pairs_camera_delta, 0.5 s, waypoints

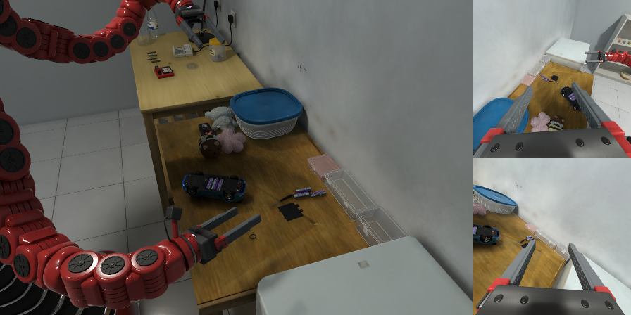R 15 130 769, 75 -35 57, 63 8 -78, 68. L -80 -353 1059, 57 79 -23, -71 34 -62, 80. Camera 776, -2 -79 -62

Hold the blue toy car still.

R: position x=+52 y=-19 z=+76 rotation rx=-1.6 ry=-2.7 rz=+21.4 | L: position x=-31 y=+138 z=-9 rotation rx=+5.6 ry=-12.9 rz=-5.3
